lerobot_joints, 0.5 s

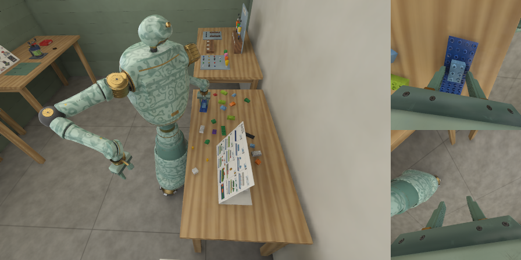R joints 67 93 -92 125 -128 79 164, 282 -431 223, 1 -1 -100, 47 -88 1, 50. L joints -50 -9 40 118 52 -83 -70, -9 405 30, 1 2 -100, -78 -62 -2, 49. Torso joints 438. Base. Camera 900 -456 1087, -52 42 -74, 66 75 -3
{"right_j1.pos": 67.1, "right_j2.pos": 93.4, "right_j3.pos": -91.7, "right_j4.pos": 124.8, "right_j5.pos": -128.3, "right_j6.pos": 78.6, "right_j7.pos": 164.4, "right_grip.pos": 45, "left_j1.pos": -50.2, "left_j2.pos": -8.7, "left_j3.pos": 40.4, "left_j4.pos": 117.5, "left_j5.pos": 52.0, "left_j6.pos": -83.3, "left_j7.pos": -69.7, "left_grip.pos": 44, "t1.pos": 437.8, "forward.pos": 0.0, "left.pos": 0.0, "turn_left.pos": 0.0}

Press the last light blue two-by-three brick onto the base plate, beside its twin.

{"right_j1.pos": 67.1, "right_j2.pos": 93.4, "right_j3.pos": -91.7, "right_j4.pos": 124.8, "right_j5.pos": -128.3, "right_j6.pos": 78.6, "right_j7.pos": 164.4, "right_grip.pos": 45, "left_j1.pos": -50.7, "left_j2.pos": 2.2, "left_j3.pos": 37.8, "left_j4.pos": 122.8, "left_j5.pos": 59.0, "left_j6.pos": -92.1, "left_j7.pos": -78.7, "left_grip.pos": 44, "t1.pos": 437.3, "forward.pos": 0.1, "left.pos": -0.1, "turn_left.pos": 0.0}
